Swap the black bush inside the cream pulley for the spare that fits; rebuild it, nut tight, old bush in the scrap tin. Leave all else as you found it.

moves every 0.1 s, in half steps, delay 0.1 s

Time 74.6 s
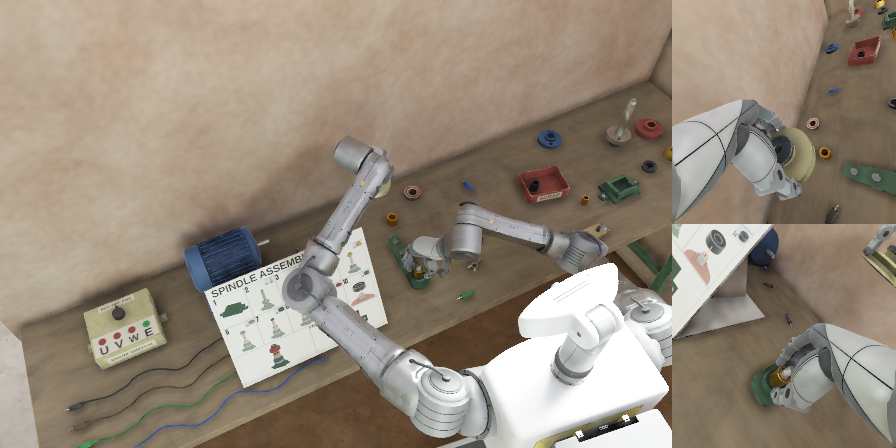C553 R542868487498600498423499563035t515526634i526576635m507577635r489543567e646843480 L512820529500600500462500408079t511497634i525401636m507402635r489406631e472804430

R501462497e491486508 L504496494t498464496
R503446497r500500502e488472514 L511506485t498464496
R509438501e492466517 L520516470t497464496
R536446504500506500500e515472515 L531530454t497464496
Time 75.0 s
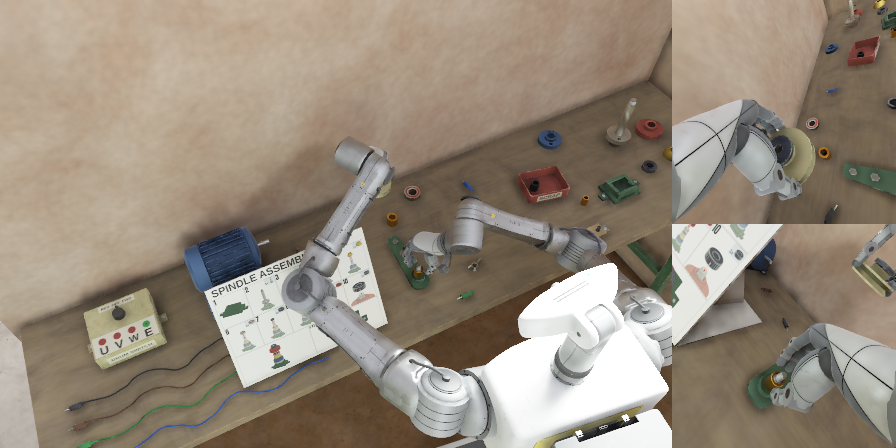C553 R542859487497600498423499563035t514525634i526576635m507577635r489544571e645838482 L513821527500600500462500407079t511497634i525401636m507402635r489406631e471806429

R567462510501514497500e544482512 L537538445t497464496
R591484516501518497500e569494503 L543542443t497464496
R599504519501520497500e583504495 L545542442500502500500t497464496
R604514519501520497500e589506488 L542542441t497464496
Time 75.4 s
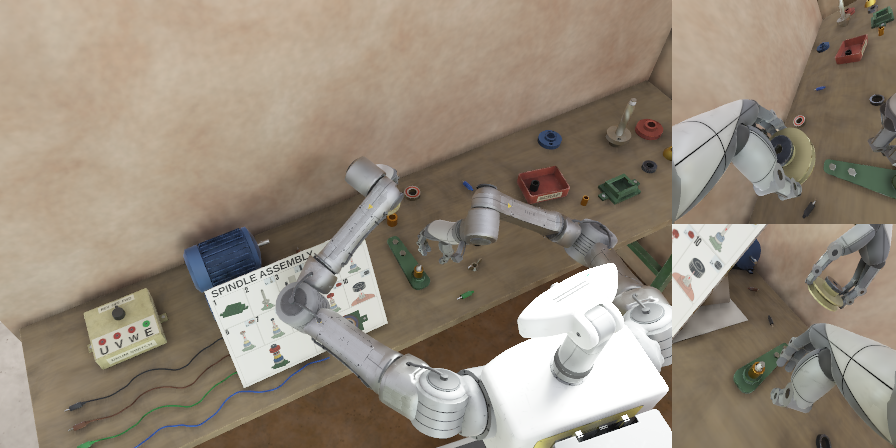C553 R556853490498600499429499571035t514525634i526576635m507577635r489544571e658837483 L521830516500600500462500408079t511497634i525401636m507402635r489406631e467814423

R602514520501518497500e589504484 L542542441t497464496
R597518518501518497500e585504481 L542542441t497464496
R587524515501518497500e576506479 L542542441t497464496
R559530510e550510479 L540542442t497464496
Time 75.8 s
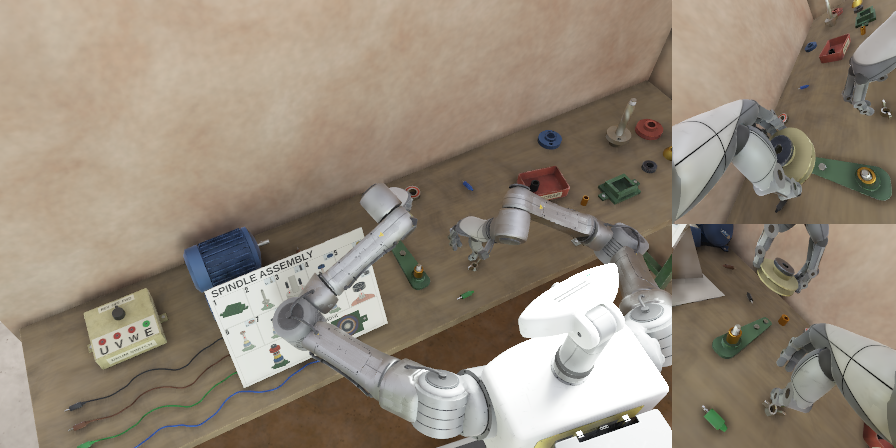C553 R577856494499600500440499580035t514525634i526576635m507577635r489544571e676838479 L530840504500600501462501408079t511497634i525401636m507402635r489406631e465822417

R528532503499504498500 L540542442497502499500t497464496m501510500
R509524501499502498500 L539544442t497464496
L537542445t497464496
L531532454t497464496m500510499
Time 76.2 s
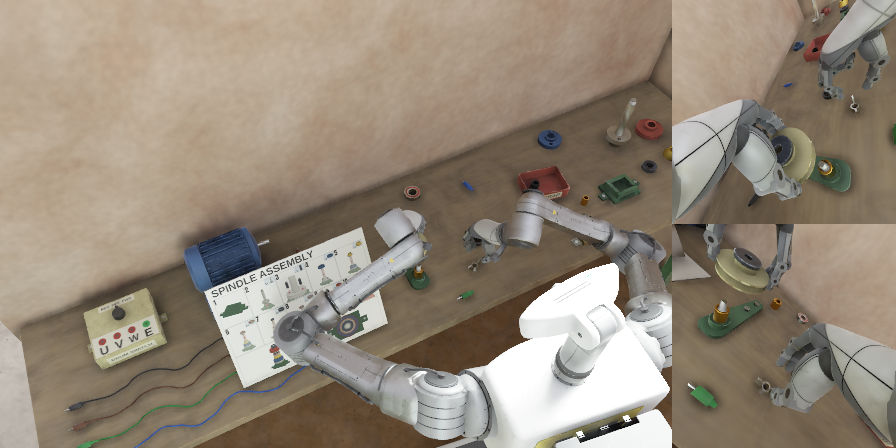C553 R583861496500600500443500582035t514525634i526576635m507577635r489544571e680840476 L538850492500600500461500408079t511497634i525401636m507402636r489406632e466830412

L523520466t497464496
L512508482t497464496
Lt498464496
Lt498464496
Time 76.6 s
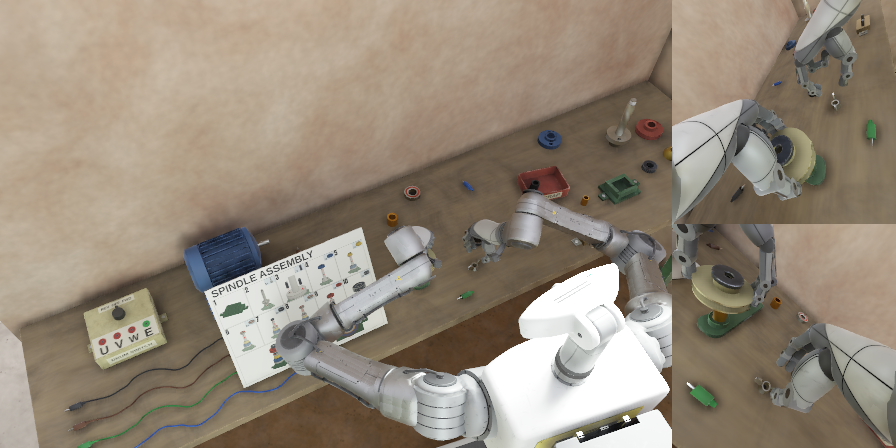C553 R583861496500600500443500582035t514525634i526576635m507577635r489544571e680840476 L542854487500600500461500408079t511497634i525401636m507403636r489406632e466833411

L502496499t498464496
Lt498464496
Lt498464496
R501512497 L501500497499500498500t498464496
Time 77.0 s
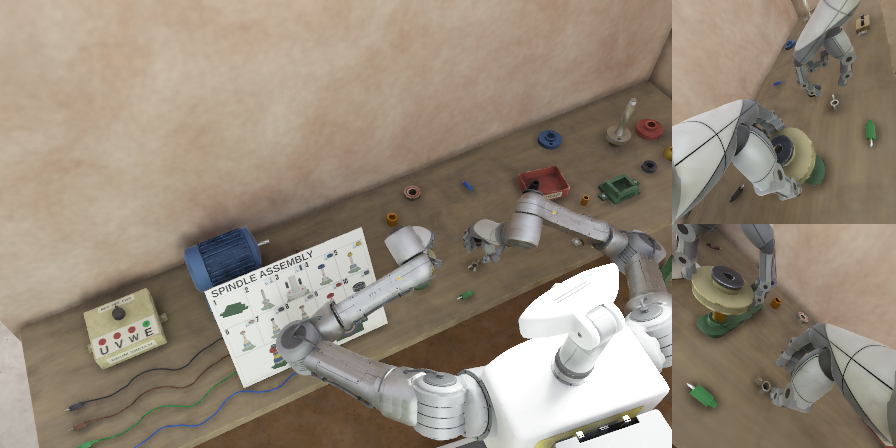C553 R583861496500600500443500582035t514525634i526576635m507577635r489544571e680840476 L542855487500600499461500408079t511497634i525401636m507403636r489406632e466833411

R501532497500496500500 L499506498498500494500t498464496
R501548497500494500500 L499512498497500493500t498464496
R501556497 L499518498498500494500t498464496
R501554497e508528479 L501522497t498464496
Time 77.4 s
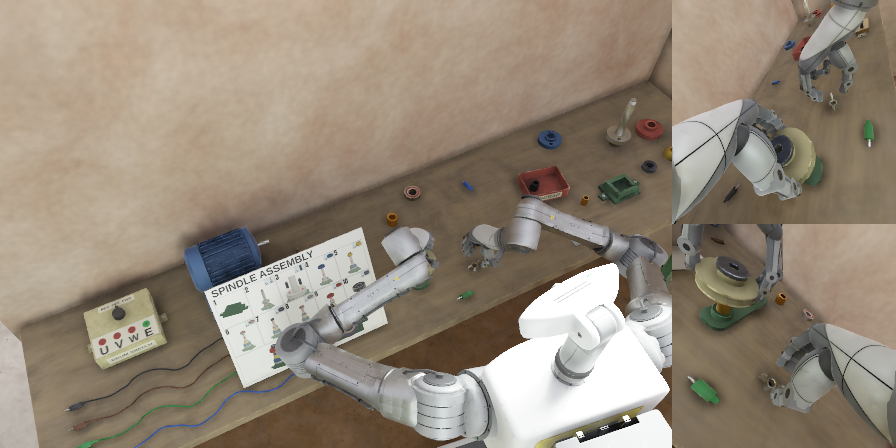C553 R583870496500600500440500580035t514525634i526576635m507577635r489544571e682844474 L542858487504600497461499408079t511497634i525401636m507403636r489406632e466835409

R502544499e505526481 L501522497t498464496
R501530497 L501522497t498464496
R501514497 L501522497t498464496
L501522497t498464496
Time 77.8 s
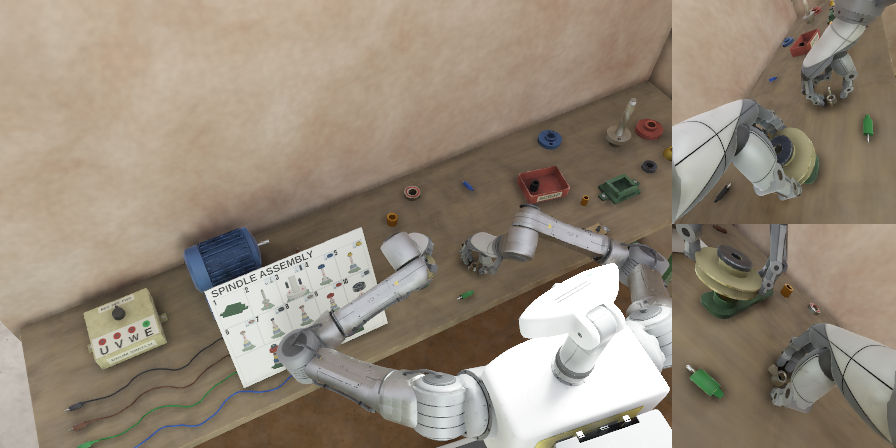C553 R583877496500600500440500580035t514525634i526576635m507577635r489544571e683847471 L542863487505600497461499408079t511497634i525401636m507403636r489406632e467838407

L499522498t498464496
L499522498t498464496
L501520497t498464496
Rt500499501m500500501 L501514497t498464496
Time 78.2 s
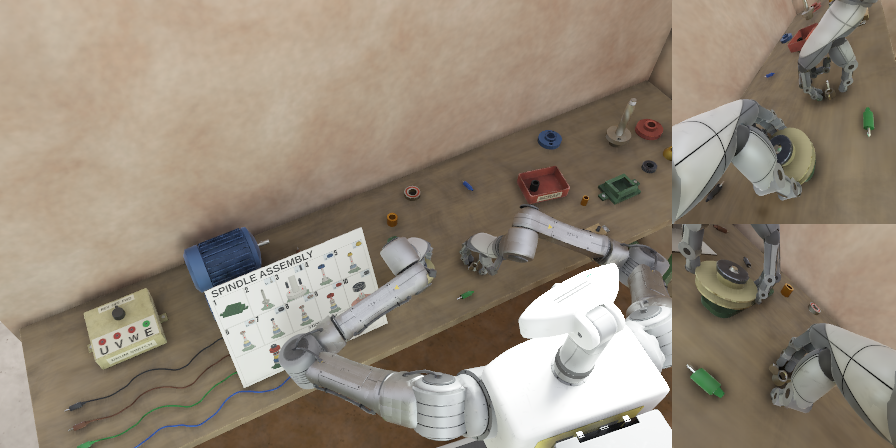C553 R583877496500600500440500580035t514525634i526576635m507577635r489544571e683847471 L542869487505600497461499408079t511497634i525401636m507403636r489406632e468842406

Lt498464496
Lt498464496
Lt498464496
Lt498464496
Lt498464496
Rt500500499 Lt498464496
R499502498 Lt498464496
Lt498464496
Lt498464496
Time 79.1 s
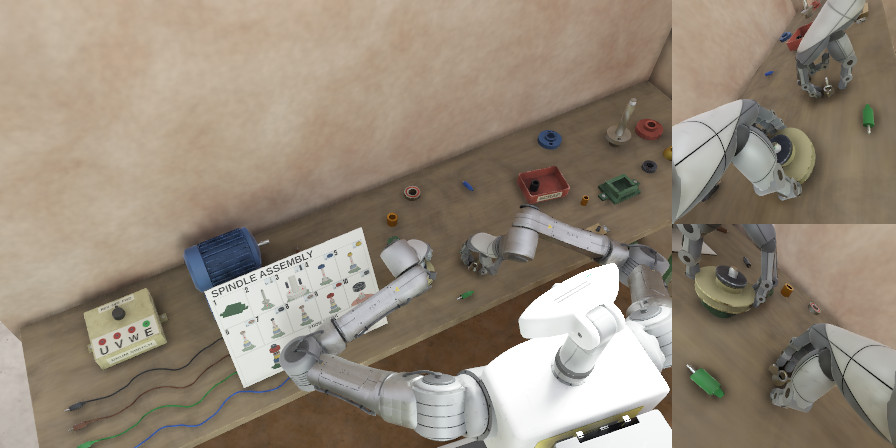C553 R583877496500600500441500580035t514525634i526576635m507576635r489544571e683847471 L542870487505600497461499408079t511497634i525401636m507403636r489406632e468842405

Lt498464496
Lt498464496
Rt500500501i500499500m500498500 L501502497t498473498i497516500m500507499r500503500
Rt500503501i500495500m500495500 Lt499491500i499505500m500503500r500501500
Rt501507500i500492500m500491500 Lt500501500i500499500m500499500r500499500
Rt502510500i500490500m500495500
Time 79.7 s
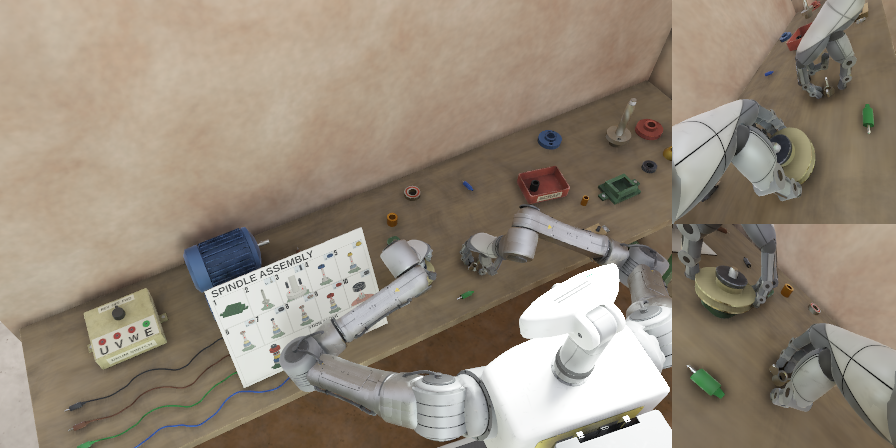C553 R583877496500600500440500580028t515527634i526572635m507571636r489544571e683847471 L542870487505600497461499408081t511498634i525400635m507402636r489406632e468842405

Rt501505500i500495500m500495500 Lm500499500r500499500
Rt501504500i500496500m500495500 Lt500500501i500499500m500499500r500499500
Rt501505500 Lt500502500i500498500m500497500r501497500
Rt500501500i500499500m500499500 Lt499506500i500494501m500492500r500491500
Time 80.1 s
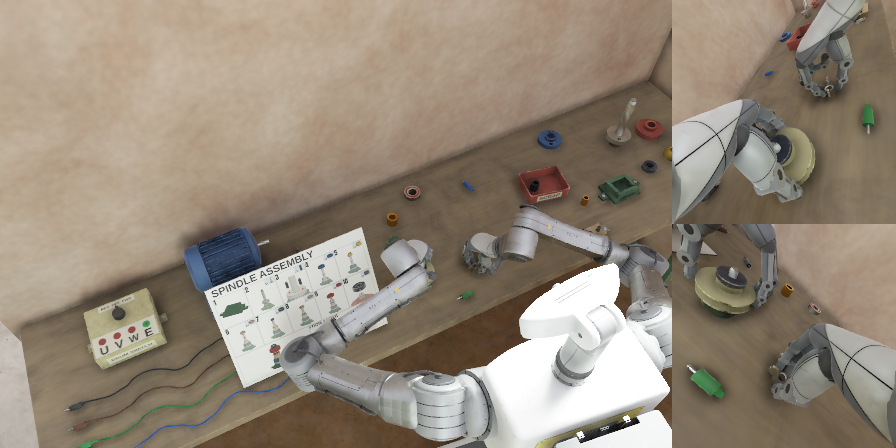C553 R583877496500600500440500580017t516532635i526565635m507566636r489544571e683847471 L542870487505600497461499408085t510500634i525398635m507400636r489404632e468842405

Rt501512496i499495498m500494497r500500499 Lt499508500i500490500m500489500r500485500
Rt502523491i498490496m499489494r500500497 Lt499509499i499495500m500490500r499486500
Rt502524491i498490496m499489494 Li499497499
Rt502523492m499489495r500500497
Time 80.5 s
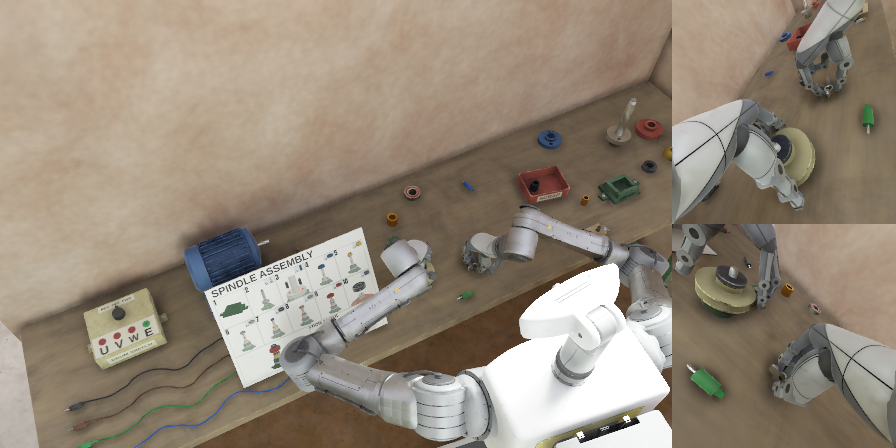C553 R583877496500600500440500580013t516535633i525564635m506565635r489544569e683847471 L542870487505600497461499408104t509510633i525390636m507388636r489387632e468842405

R499498498t502524491i498489496m500487494r500500497 L502496499
R501480497t502525490r500500497 L502478499
R501460497t502524491r500501497 L500458500
R499442498t501522491m499488494r500501497 L499438498
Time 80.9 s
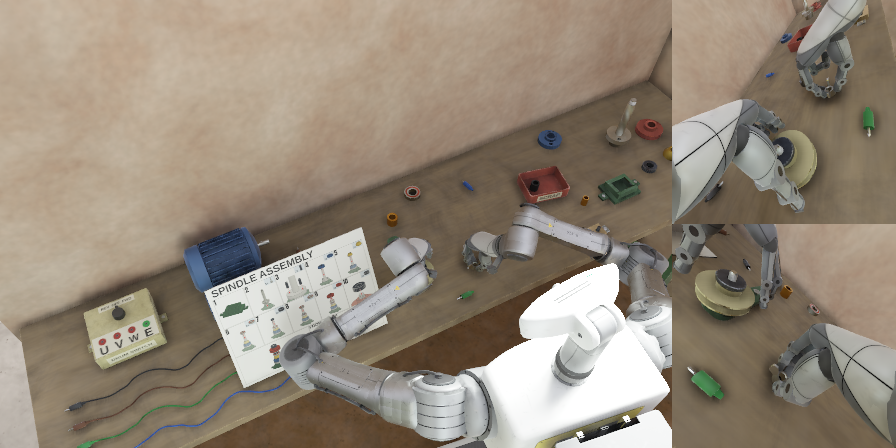C553 R583873496500600500441500580013t516536633i525564635m507566635r489544565e682845472 L542865487505600497461499408104t509511633i525388635m507387636r489387632e467840407

R497434499500498500500t501518494i499491497m499489495r500501497e482470525 L496424502
R483432496t500514496i499493498m499491496r500501497 L483418522
R464436491500496500500t500516495m499490496 L470420543
R435456486500490500500t500518494i498492497m499490495r500501498 L457428562501500502500
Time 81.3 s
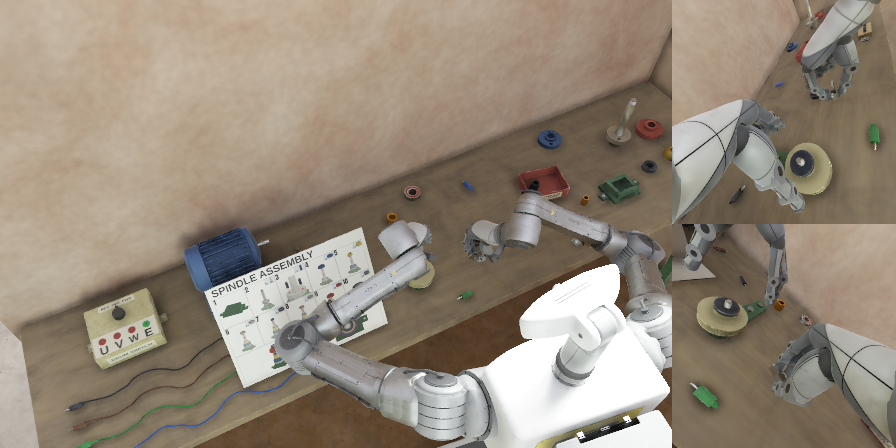C553 R579858495499600500439500579013t516535634i526564635m507565635r489545561e676839478 L539849492504600497461499408104t509511633i525388635m507387636r489387632e465829413

R413478480500488500500t501518493r500501499e413490526 L448436572
R398492476500486500500t501519494i498490497m500489496e399498519 L445442575503498503500
R396498475500486500500t501520494e399498513 L445442575503498503500
R398500476500486500500t501522492i498489496m500487494e405494508 L445442575
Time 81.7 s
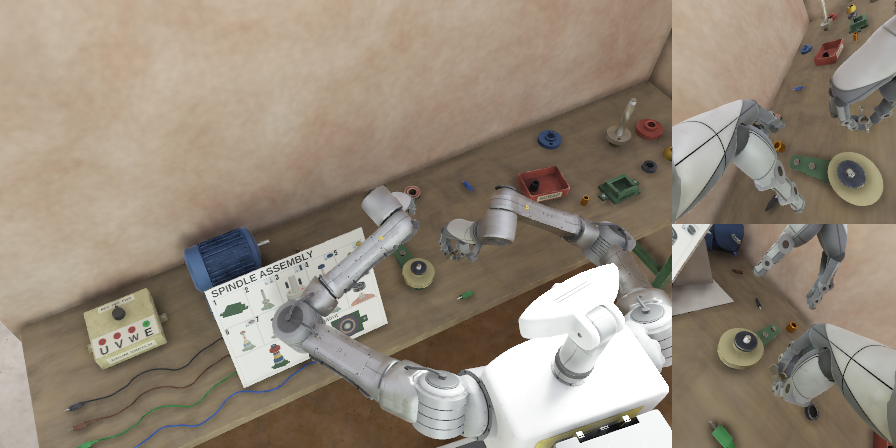C553 R559855491500600499432501573013t516535634i525564635m507565636r489546560e657837483 L527836508503600498461499408104t509511633i525388635m507387636r489387632e466818420

R408500478501488502500t500521493m499488494e415494504 L448442577503500503500
R428500483501490502500t500518494i499491497m499490495e435496500 L449446574504498505500
R451502488501494502500t500516495i499493498m499491496 L453450568
R475500493t499515495 L464458552
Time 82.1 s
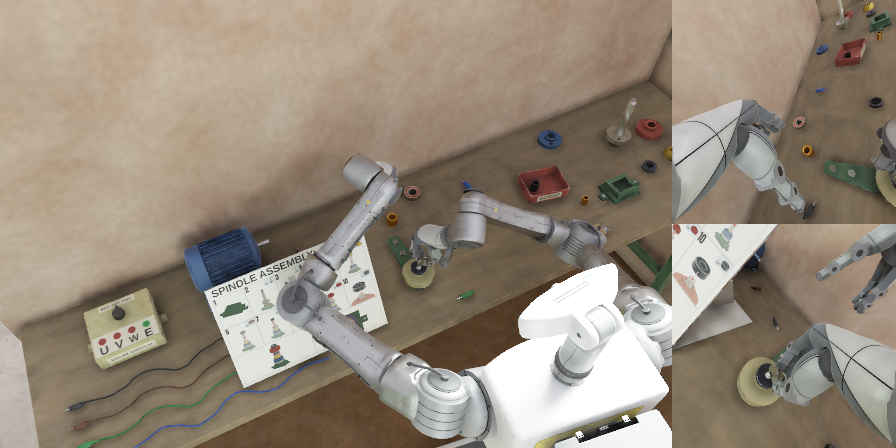C553 R543855487501600499427501568013t516535634i526563635m506565635r489546560e642836483 L515824524501600499462500408104t509511633i525388635m507387636r489387632e470807428

Rt499513496i499494498m500492497 L476472536
Rt499512496 L488486518
Rt499512497
Rt499511497i499495498m500493497
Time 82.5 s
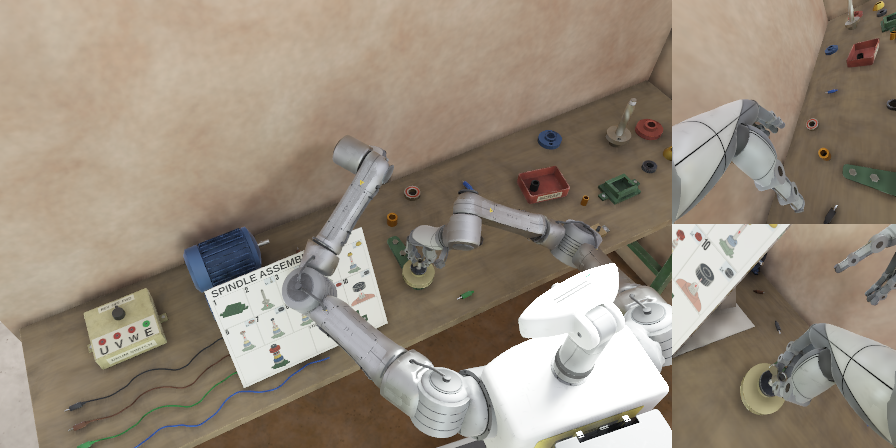C553 R542855487500600500427500568013t516535634i526563635m506565636r489546560e641836483 L512820529501600499462500408104t509511633i525388635m507387636r489387632e472804430

Rt499512497 L501502497501500502500
Rt499512497
Rt499511497i499496499m500494497
Rt498511497
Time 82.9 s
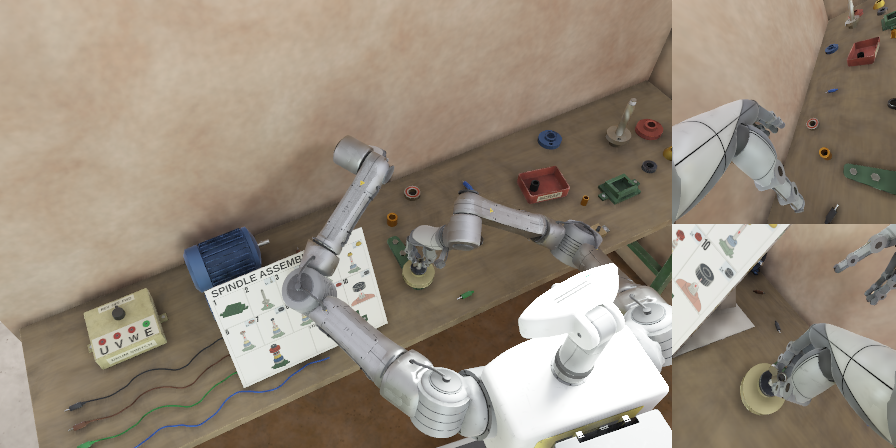C553 R542855487500600500427500568013t516534634i526563635m507565636r489546560e641836483 L512820529500600500462500408104t509511633i525388635m507387636r489387632e472804430

Rt498511497
R502506499t498510497i499496499
R501514502t498510497
R499518503t498509497m500495498
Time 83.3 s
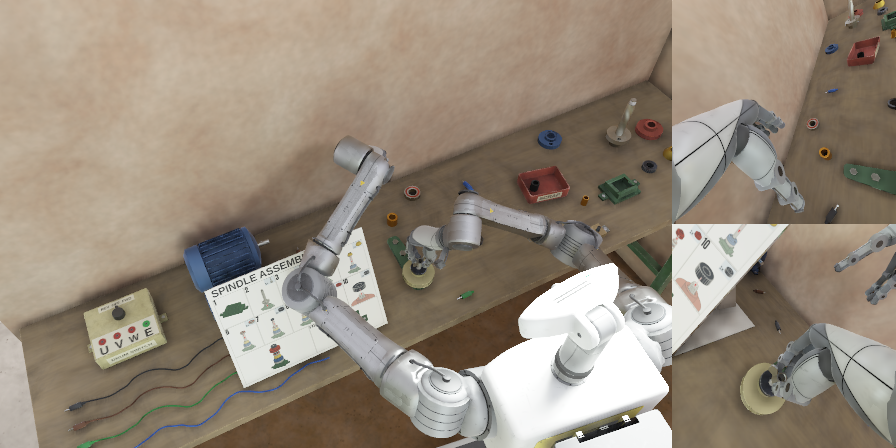C553 R542857487500600500427500568014t516534634i526564635m507565635r489546560e641836483 L512820529500600500462500408104t509511633i525388635m507387636r489387632e472804430

R498518501t498509497i499497499
R500514500t498509497
Rt498511497i499496499m500494498
Rt499515496i499495498m500494498
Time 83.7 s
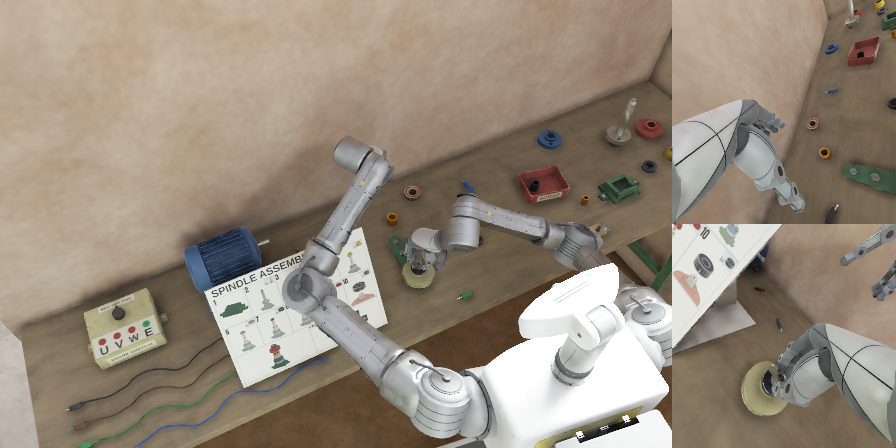C553 R541859487500600500427500568014t516534634i525563635m507564635r489546560e642837482 L512820529500600500462500408104t509511633i525388635m507387636r489387632e472804430

Rt499516495i499494498m499494497
Rt499516495
R502500499t498515495
Rt498515496
Rt498515496
Rt498515496
R502502499t499509498i500497499m500497499
Rt500501500i500499500m500499500
Rt500499500i500501500m500501500
hold
Rt500500499i500501500m500501500
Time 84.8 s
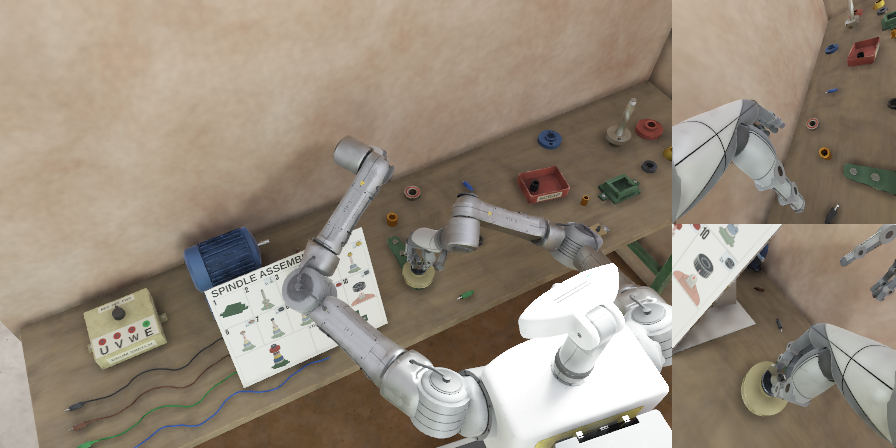C553 R541859488500600500427500568017t515532634i526565635m506565635r489546560e642837482 L512820529500600500462500408104t509511633i525388635m507387636r489387632e472804430

Rt500499500i500501500m500502500
Rt499496500i500505500m500504500
Rt499492500i500511500m500509500r500498504
Rt499491499i500513500m500511500r500497507
Rt498491499i500512500m500512500r500498508
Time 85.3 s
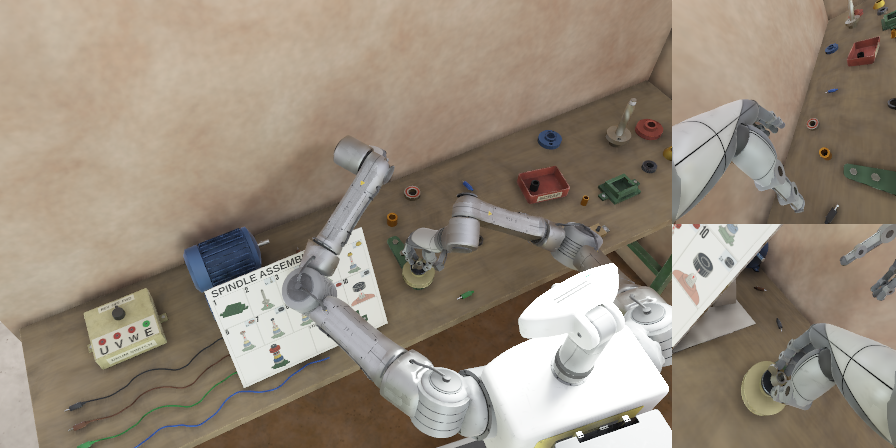C553 R541859488500600500427500568033t514525634i526575635m506573635r489544564e642837482 L512820529500600500462500408104t509511633i525388635m507387636r489387632e472804430

Ri500508500m500509500r500499506
Ri500504500r500500504
hold
hold
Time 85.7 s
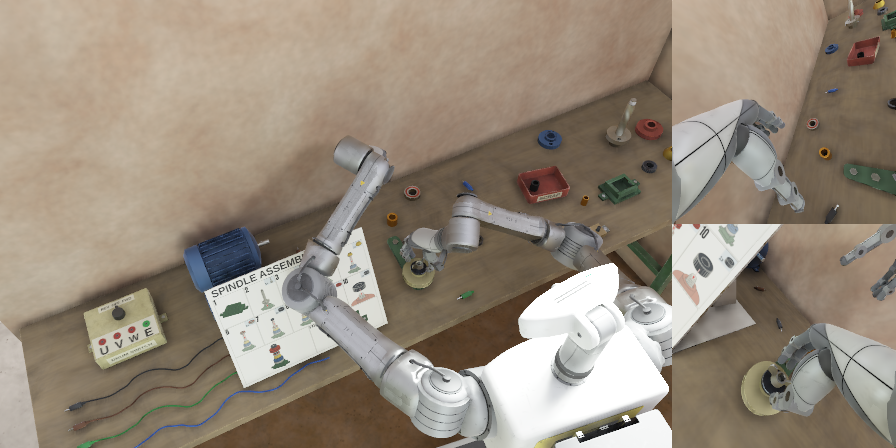C553 R541859488500600500427500568047t513519634i526583635m506582635r489543571e642837482 L512820529500600500462500408104t509511633i525388635m507387636r489387632e472804430

R497498499r500500501
R490490498
R483488496
R477492497
R475498498
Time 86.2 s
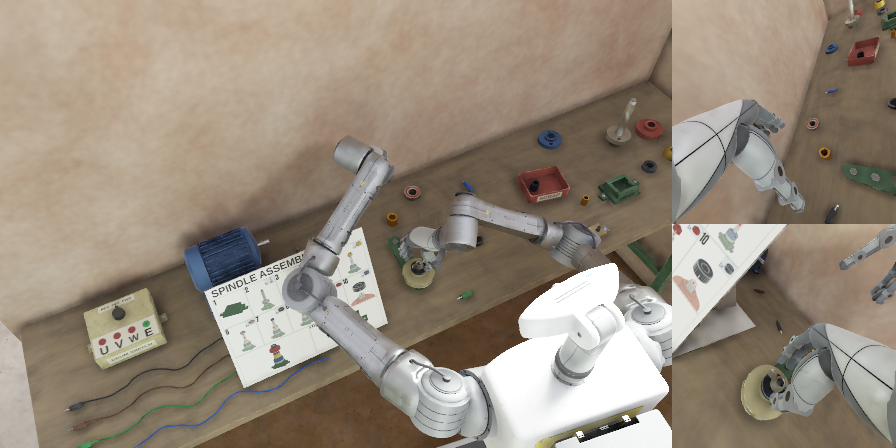C553 R538857487500600500427500568047t513519633i526583635m506582635r489543571e638835483 L512820529500600500462500408104t509511633i525388635m507387636r489387632e472804430

R474500500
R474502505
R476502510m501500500
R482502519e484498498
